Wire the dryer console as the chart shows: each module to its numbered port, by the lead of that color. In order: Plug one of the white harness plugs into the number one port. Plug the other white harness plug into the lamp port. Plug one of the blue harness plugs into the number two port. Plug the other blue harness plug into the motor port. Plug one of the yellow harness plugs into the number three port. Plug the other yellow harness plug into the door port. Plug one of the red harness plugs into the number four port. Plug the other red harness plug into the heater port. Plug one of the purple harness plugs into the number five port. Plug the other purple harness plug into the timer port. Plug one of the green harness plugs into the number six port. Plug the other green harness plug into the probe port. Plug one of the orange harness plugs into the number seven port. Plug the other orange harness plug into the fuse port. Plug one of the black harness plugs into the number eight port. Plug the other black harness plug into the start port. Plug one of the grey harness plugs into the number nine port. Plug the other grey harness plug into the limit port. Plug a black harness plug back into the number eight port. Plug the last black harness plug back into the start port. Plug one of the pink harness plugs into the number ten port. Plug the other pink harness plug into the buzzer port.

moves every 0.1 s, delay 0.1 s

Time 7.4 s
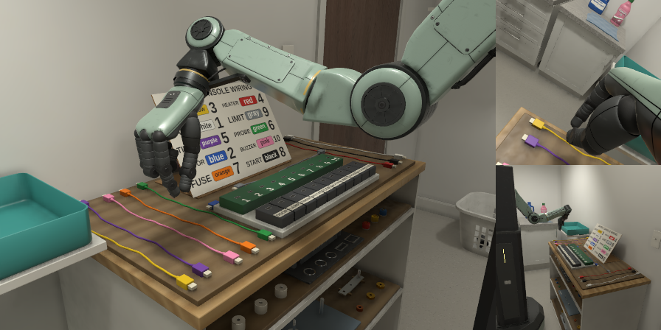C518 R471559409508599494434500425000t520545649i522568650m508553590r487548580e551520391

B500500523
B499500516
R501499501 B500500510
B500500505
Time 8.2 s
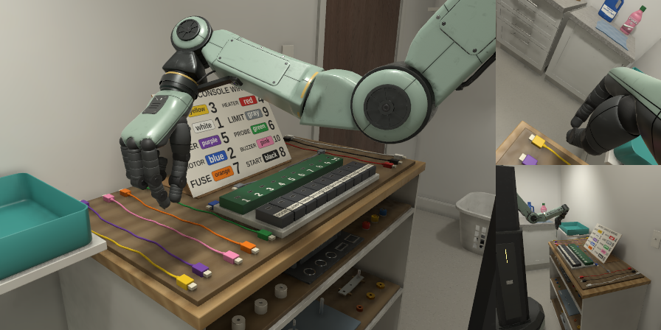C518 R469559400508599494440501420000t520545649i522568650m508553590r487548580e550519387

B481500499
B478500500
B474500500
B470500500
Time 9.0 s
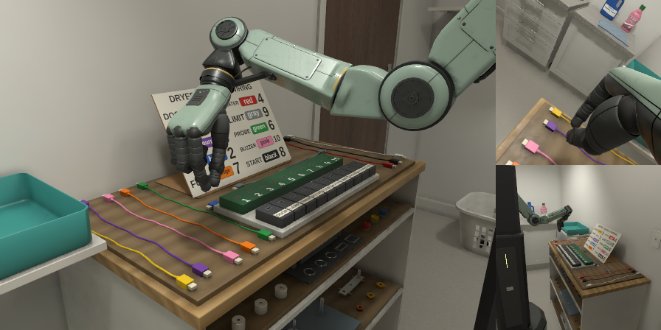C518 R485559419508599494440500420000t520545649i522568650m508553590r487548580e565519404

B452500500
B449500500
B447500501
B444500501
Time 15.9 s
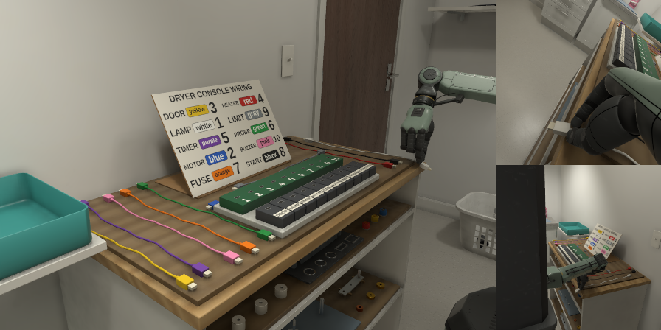C518 R637593557507600494434500425000t520545649i522568650m508553590r487548580e723536543

R502501497
hold
hold
hold
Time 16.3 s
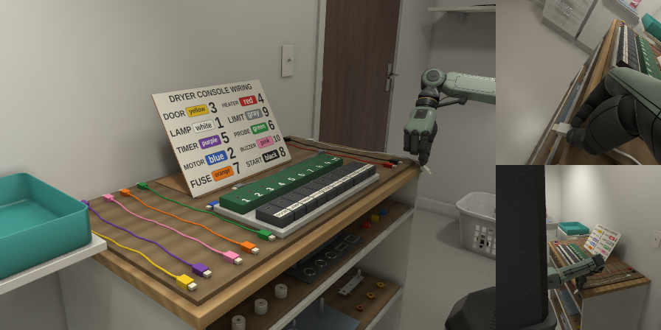C518 R638594555508600494434500425000t520545649i522568650m508553590r487548580e724536542

Rt500497500i500503500
R500499500t500493500i499506500
R500498500t500490500i499510500
R500498500t500490500i499510500
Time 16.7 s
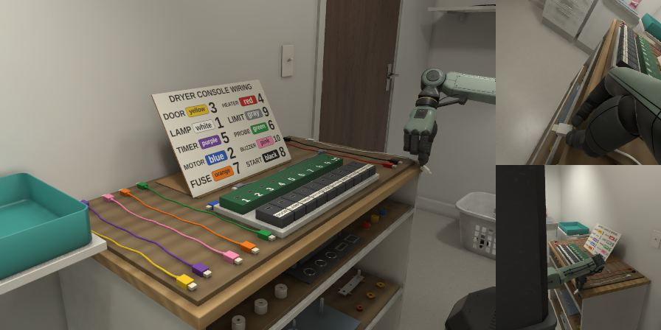C518 R638594555508600494434500424003t520540649i521572650m508553590r487548580e724536542

R501498500t500493500i499507500
R501498500499500500500
R501501499496500497500
R501503499494499493500
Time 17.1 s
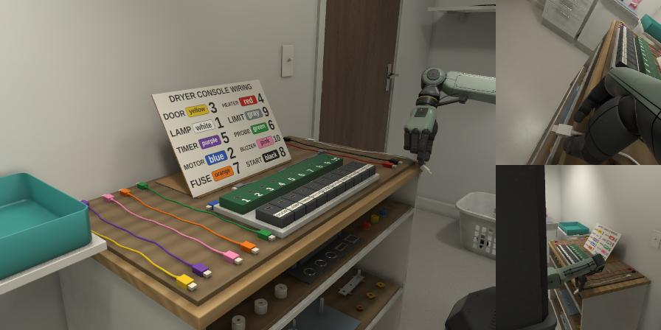C518 R639593555508599492434500424015t520532649i520580650m508553590r487548580e725536542

R501502499491499489500
R501502498489499488500
R501505499493499491500
R501509500497500496500
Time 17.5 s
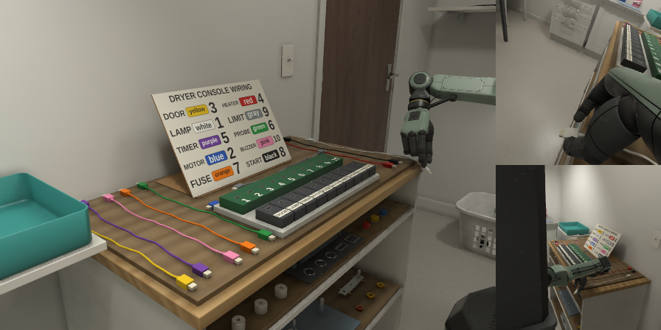C518 R640595554523595479436499423015t520532649i520580650m508553590r487548580e717533547

R499509501499500499500
R498507502
R497504503
R497502503
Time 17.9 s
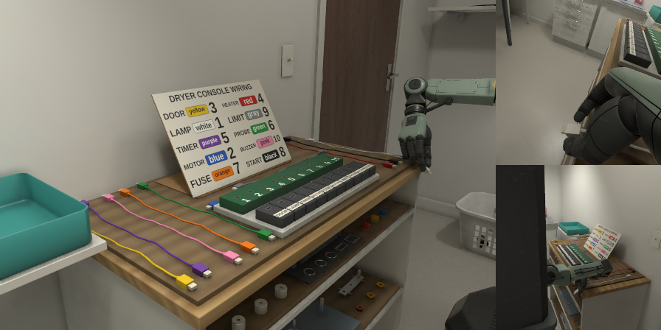C518 R640598554526594478436500423015t520532649i520580650m508553590r487548580e713532549

hold
hold
hold
Rt499505500i500496500
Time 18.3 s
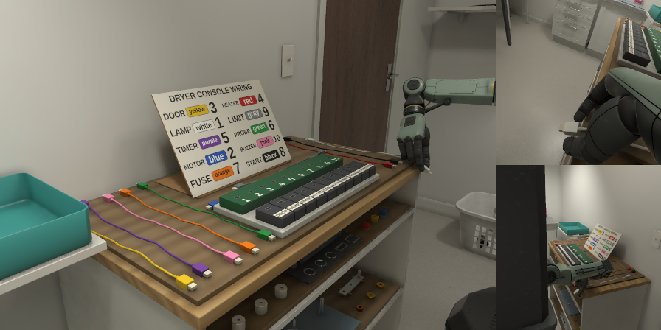C518 R639598555526594478436500423015t520532649i520580650m508553590r487548580e712531550

Rt500506500i501494500
Rt500506500i501494500
Rt500505500i501494500
Rt499505500i500494500
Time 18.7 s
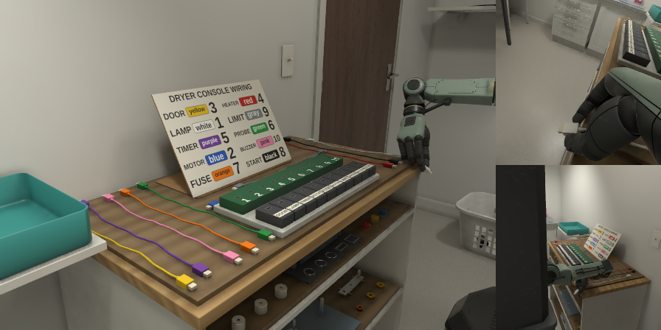C518 R639598555526594478436500423007t520538649i521574650m508553590r487548580e712531550

Rt499500500i500498500
Rt501512496i502487495m500500498r500500499
Rt503525491i505476490m500499496r500500496
Rt504534486i506468485
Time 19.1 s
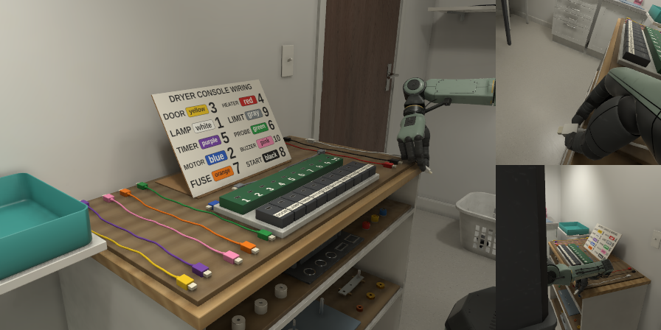C518 R639598555526594478436500423004t520539649i522571650m508553589r487548579e712531550

Rm500500496r500500496
Rt504533486i504468485m500500496r500500497
Rm500500496r500500497
Rm500500496r500500497
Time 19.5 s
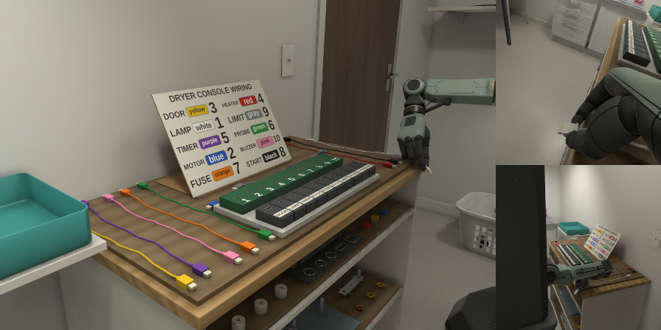C518 R639598555526594478436500423002t519541648i521571650m508552583r487548574e712531550

Rm500500496r500501497
hold
R500498500500500501500t505532486m500500497r500501497
R500493500501499502500
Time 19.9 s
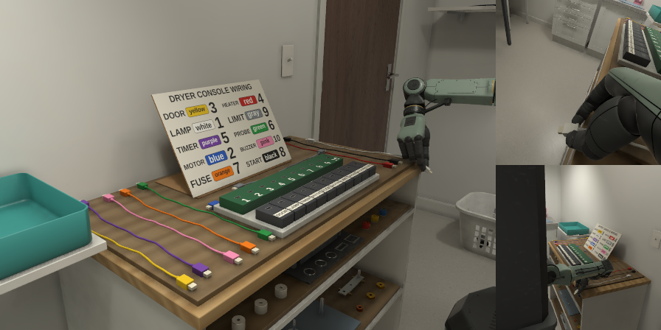C518 R639598555525594478436500423002t519541648i521571650m508552579r487549571e712531550

R502487499501499504500m500501498r500501498
R504480497502499506500
R507475494502501508500m500501498r499502499
R508469492502504510500
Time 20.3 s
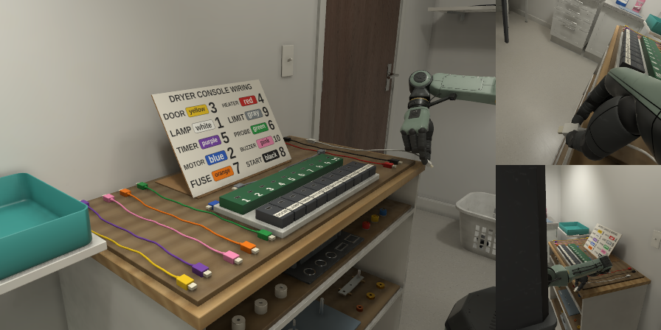C518 R640591554518596481437497423002t519541648i521571650m508553577r487550568e717533547

R510465492500508511500
R510463492498513511500
R509460493496517511500
R508455493493520512500
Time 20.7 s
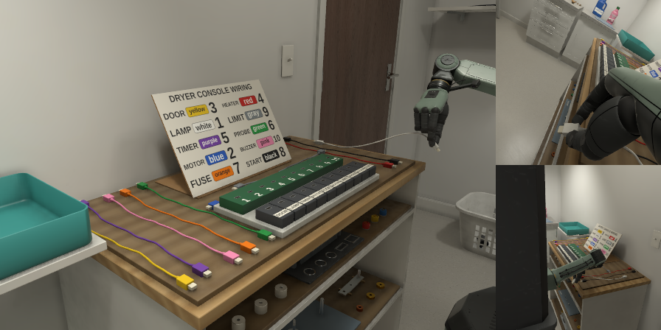C518 R643576551498598480427485433002t519541648i521571650m508554576r486552568e731538540

R508450493489522513500
R509447492486522513500
R509445492484522512500
R508444492481521512500
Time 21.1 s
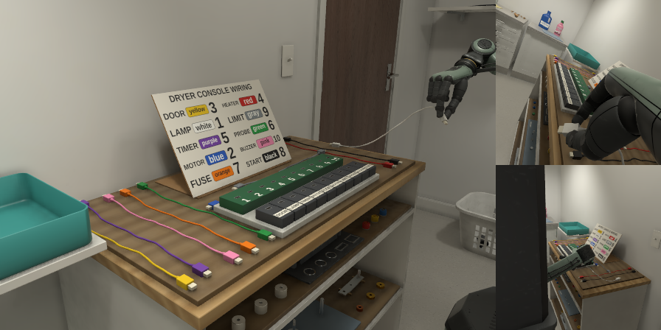C518 R645553547472591469415461464002t519541648i521571650m508554576r486552568e746540529

R508443493478520512500
R508443493476517511500
R507443492475515511500
R507443492474512512500
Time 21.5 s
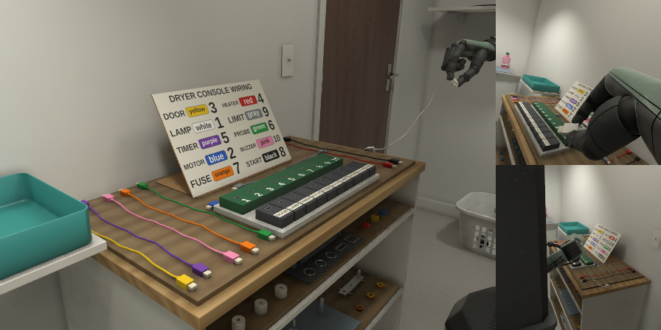C518 R648527544447571454418442505002t519541648i521571650m508554576r486552568e757538518

R507443492472509512500
R506444493471507512500
R506447493472504511500
R505453491477500511500
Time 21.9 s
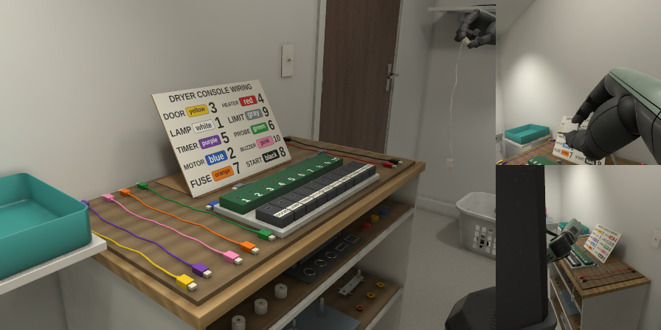C518 R650500540431539439431439539002t519541648i521571650m508554576r486552568e764536511

R504465487484497510500
R503485482494496508500
R501505478506496506500
R500523473518495505500
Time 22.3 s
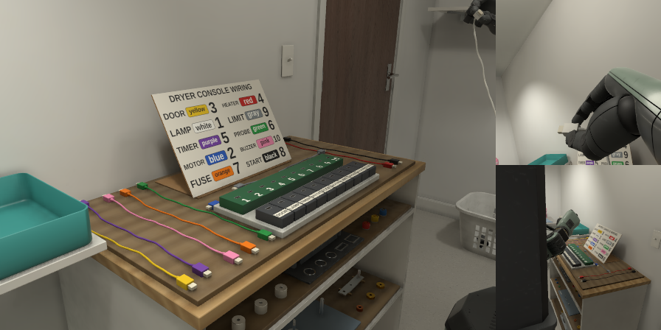C518 R652488533430520432437438546002t520541648i521571650m508554576r486552568e768535510

R500534471524494505500
R501535474524494505500
R500530479521495505500
R500521485514495504500
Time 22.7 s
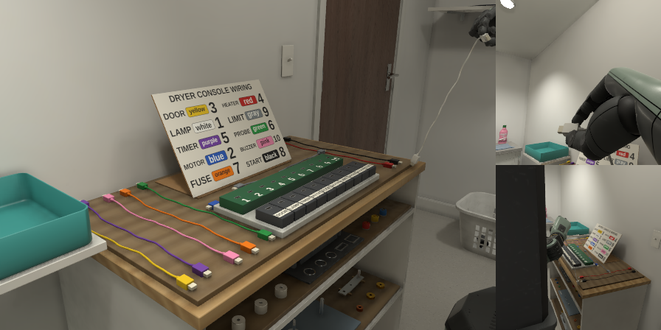C518 R652503521433537436440422518002t520541648i521571650m508554576r486552568e774534510

R500513491508496502500
R500506496504499501500
hold
hold
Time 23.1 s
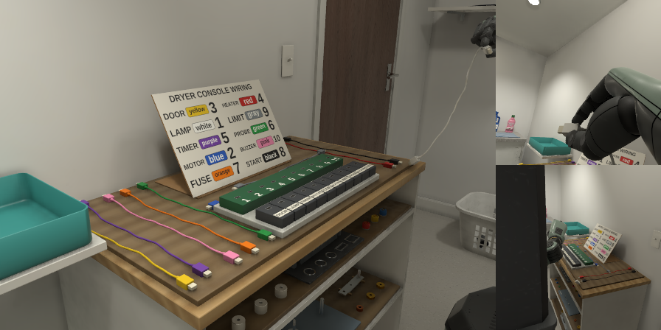C518 R652508517433542438443418507002t520541648i521571650m508554576r486552568e775534511

hold
hold
B503500500
B508500500
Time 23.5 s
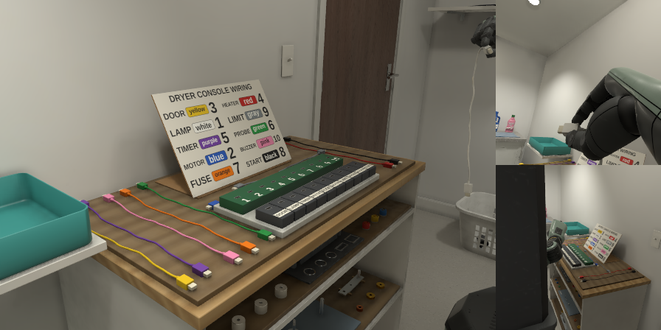C518 R652508517433542438443418507002t520541648i521571650m508554576r486552568e775534511

B515500500
B522500500
R498501498 B528500499
B534500499
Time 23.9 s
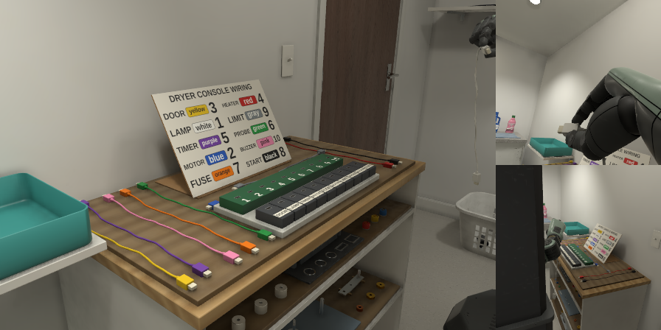C518 R648507512433542438443418507002t520541648i521571650m508554576r486552568e771534506

B539500499
B544500499
B549500499
B554500499
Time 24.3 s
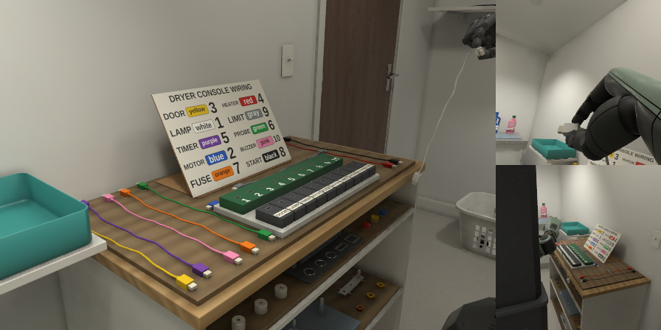C518 R636507498433542438443418507002t520541648i521571650m508554576r486552568e761534493

B557500499
B559500499
B561500499
B563500499
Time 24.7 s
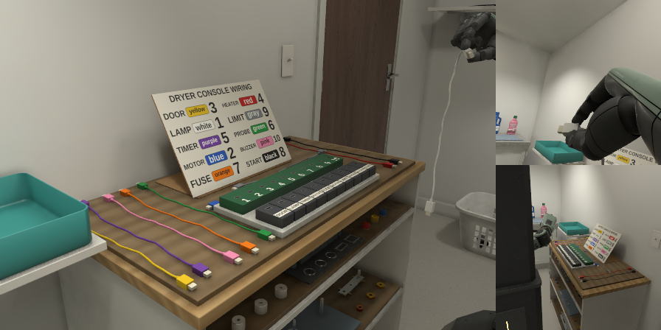C518 R620508478433542438443418507002t520541648i521571650m508554576r486552568e745534474

B564500499
B563500498
B562500498
B562500499
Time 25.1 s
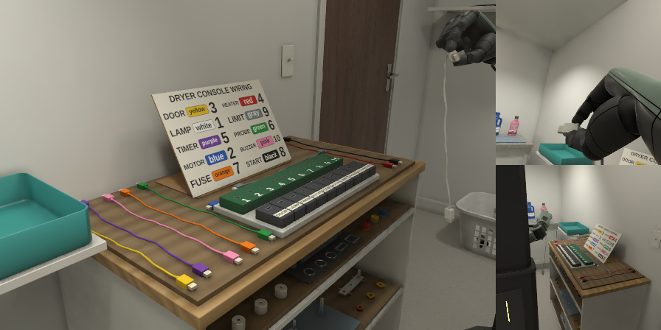C518 R601508457433542439443418507002t520541648i521571650m508554576r486552568e727534452

B560500499
B557500499
B553500499
B550500499
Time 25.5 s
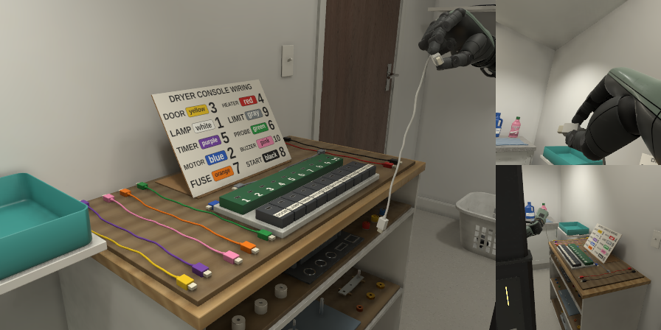C518 R585508437433542439443418507002t520541648i521571650m508554576r486552568e710534432

B546500499
B540500499
B535500499
B530500500
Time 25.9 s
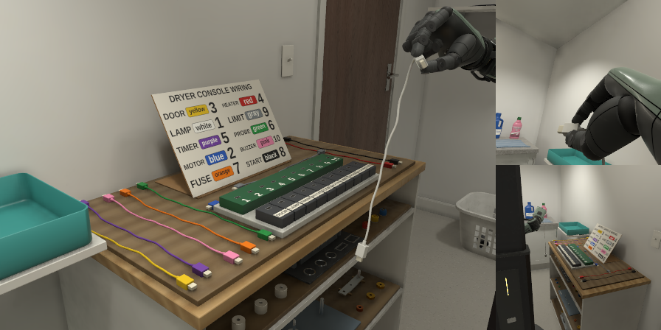C518 R572508423433542439443418507002t520541648i521571650m508554576r486552568e696534416

B524500500
B517500500
B510500500
hold
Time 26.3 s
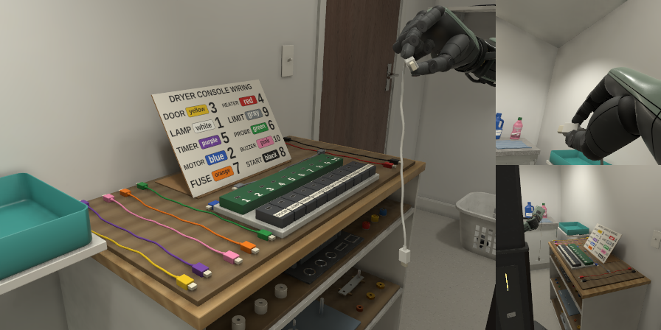C518 R566508415433542439443418507002t520541648i521571650m508554576r486552568e689534407

hold
hold
hold
hold
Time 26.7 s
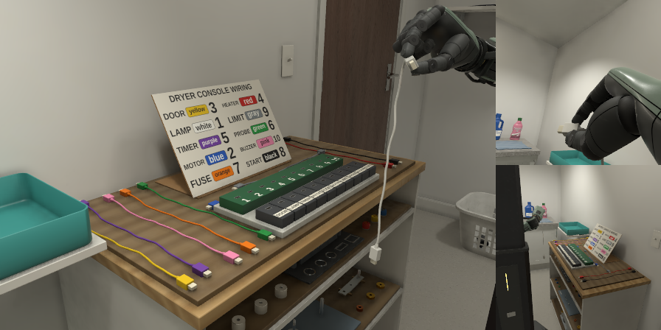C518 R566507416432542439443418508002t520541648i521571650m508554576r486552568e689534407

hold
R497503502500501497500
R493506505499503493500
R487510508498506488500
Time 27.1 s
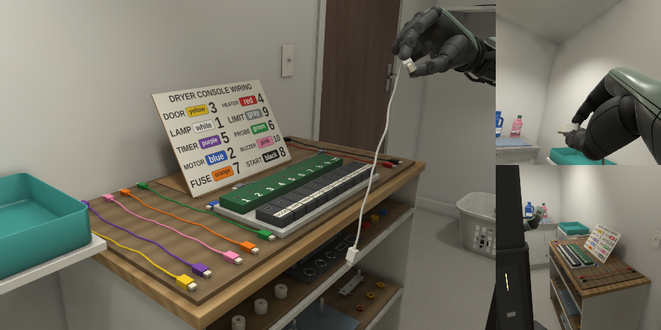C518 R565509416433544440440420508002t520541648i521571650m508554576r486552568e688534407

R482515510497509484500
R479518511495511483500
R478519513494513483500
R476520515495514485500
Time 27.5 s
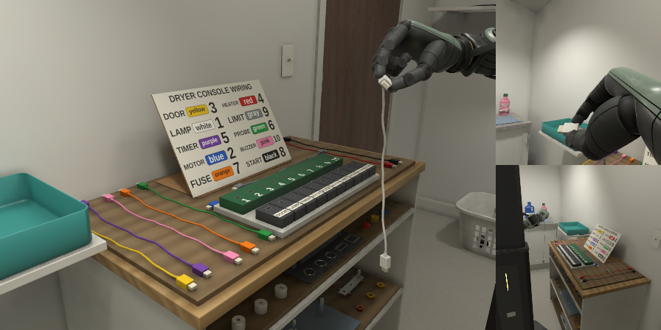C518 R557516421437555445425438522002t520541648i521571650m508554576r486552568e686535411

R474522516497516487500
R470522518501514491500
R464522521507510495500
R458522524515506497500
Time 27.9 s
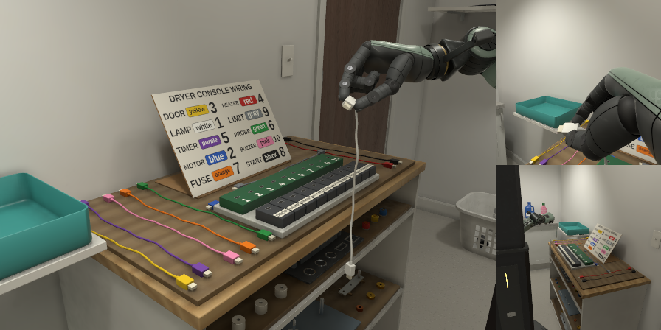C518 R544526429438565456422451539002t520541648i521571650m508554576r486552568e681537418

R453522527522501498500
R451521529525497498500
R450521530527495498500
R451521528527494498500
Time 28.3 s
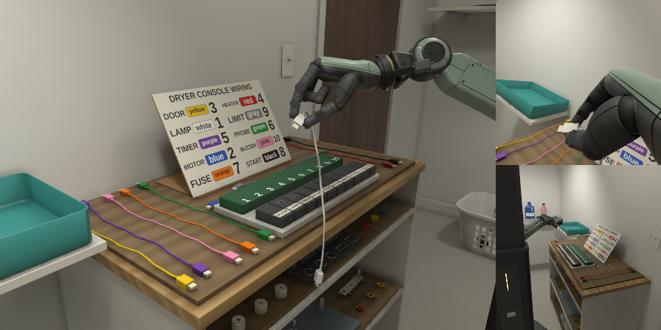C518 R524536441440577479420444521002t520541648i521571650m508554576r486552568e662540425

R455521526527493497500
R463521522528491496500
R472522516528490496500
R481523511528489496500
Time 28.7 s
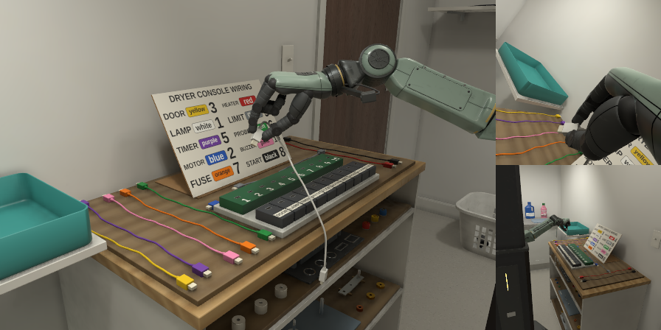C518 R505546453445583505417446488002t520541648i521571650m508554576r486552568e642538432

R488524507528488496500
R491525505527487496500
R492526504526486496500
R492525505524487496500
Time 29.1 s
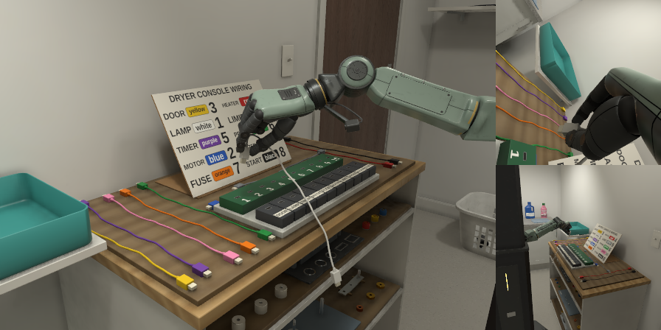C518 R500557457447579529420463452002t520541648i521571650m508554576r486552568e634536434

R493526505520489495500
R494525504514491495500
R494524504508495495500
R496521503503498495500
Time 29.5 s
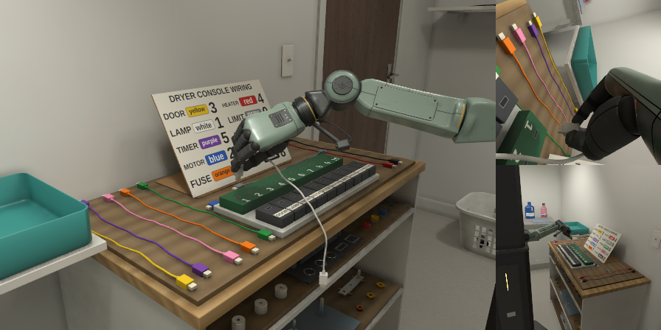C518 R496568460446574541427484433002t520541648i521571650m508554576r486552568e630534435

R497517502500500496500
R498512502499501497500
R499507500
R500502500500501499500
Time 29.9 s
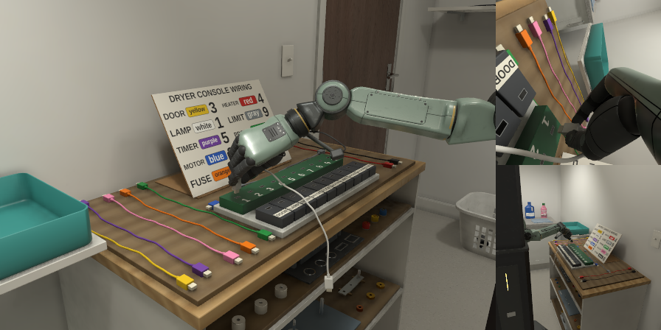C518 R495575461450576542427489433002t520541648i521571650m508554576r486552568e626533436

hold
hold
R500500500
hold
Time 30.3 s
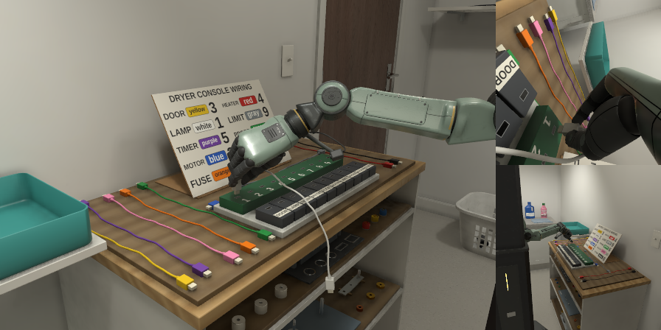C518 R495575461451576542426490433002t520541648i521571650m508554576r486552568e626533436

hold
hold
hold
hold
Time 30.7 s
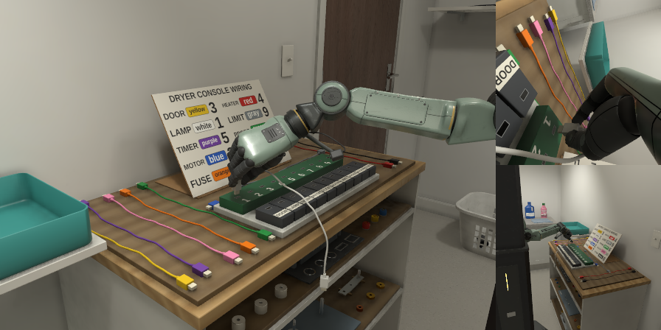C518 R495576461451576542426490433002t520541648i521571650m508554576r486552568e626533436

hold
hold
hold
hold
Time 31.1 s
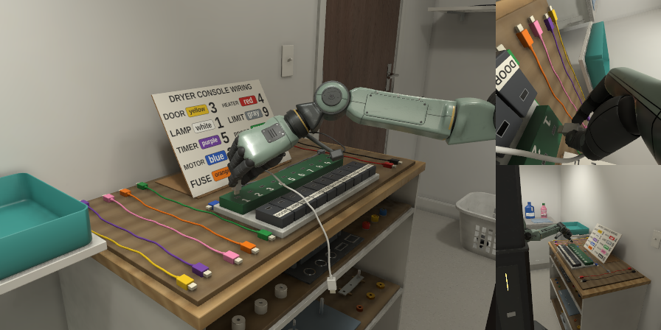C518 R495576461451576542426490434002t520541648i521571650m508554576r486552568e626533436

hold
hold
hold
hold
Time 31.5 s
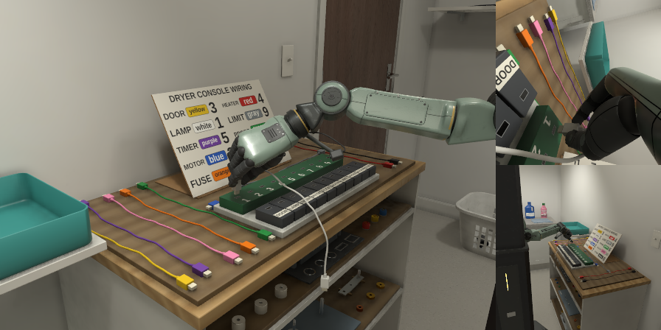C518 R495576461451576542426490434002t520541648i521571650m508554576r486552568e626533436

hold
hold
hold
hold
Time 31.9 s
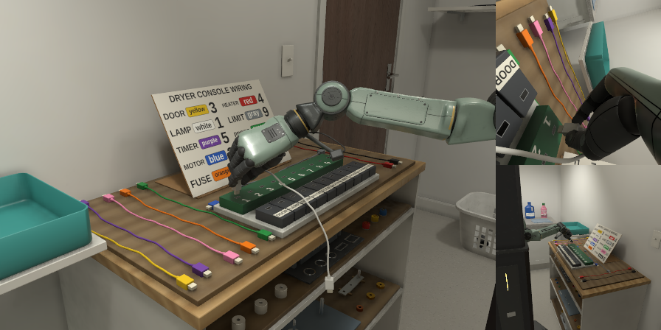C518 R495576461451576542426490434002t520541648i521571650m508554576r486552568e626533436

hold
hold
hold
hold
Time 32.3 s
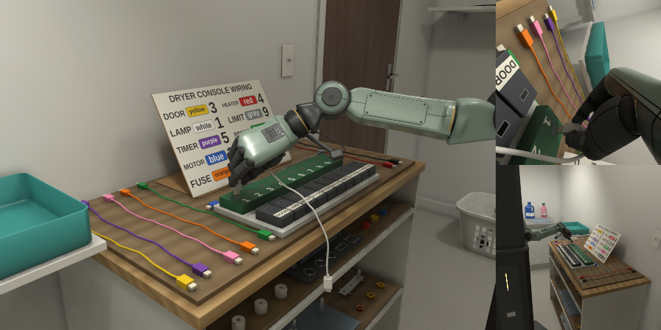C518 R495576461451576542426490434002t520541648i521571650m508554576r486552568e626533436

hold
hold
hold
hold
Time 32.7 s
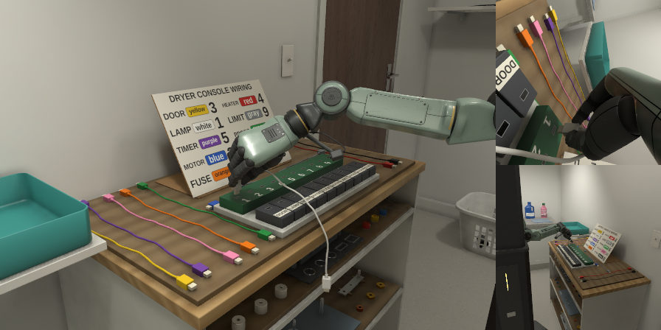C518 R495576461451576542426490434002t520541648i521571650m508554576r486552568e626533436

R501502500501496499500
R502503500503493497500
R501503500502495498500
R500503500
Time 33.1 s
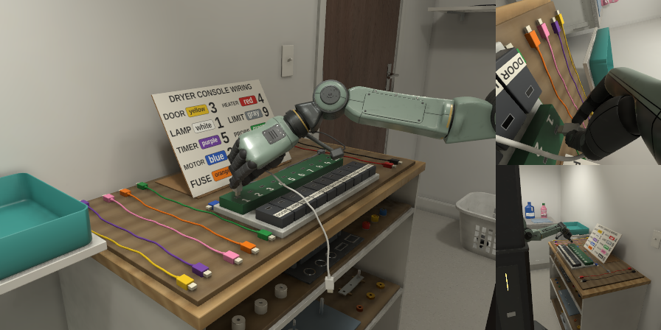C518 R496576461450576541430493429002t520541648i521571650m508554576r486552568e625533436

R500504500
R500504499500501500500
R500504500499502501500
R501505500498502502500
